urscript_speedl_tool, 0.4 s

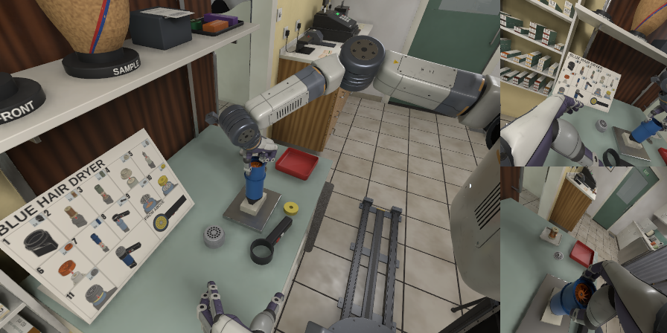R 32 501 600, 0 100 0, 59 0 80, 50, tips 16 14 125, 24 79 125, 6 79 125, -10 40 60, -21 40 54. L 4 455 201, 10 49 86, 99 0 -11, 96, tips 15 12 123, 21 -106 124, 4 -106 125, -13 -107 122, -28 -104 102. Base. Camera 688, 2 64 77, 100 -3 0

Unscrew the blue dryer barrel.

speedl(in_tool([0.002, 0.001, -0.003, -0.01, 0.00, -2.05]), a=5) # right
rq_move(158) # right
set_thumb([-0.007, -0.060, 0.020]) # right
set_index([0.001, 0.030, 0.008]) # right
set_middle([0.003, 0.030, 0.010]) # right
set_ring([0.000, 0.002, -0.006]) # right
set_little([-0.001, 0.003, -0.006]) # right
speedl(in_tool([0.000, 0.000, 0.000, 0.00, 0.00, 0.00]), a=5) # left
rq_move(0) # left
set_thumb([0.000, 0.000, 0.000]) # left
set_index([0.000, 0.000, 0.000]) # left
set_middle([0.000, 0.000, 0.000]) # left
set_ring([0.000, 0.000, 0.000]) # left
set_little([0.000, 0.000, 0.000]) # left
set_base([0.000, 0.000, 0.000])
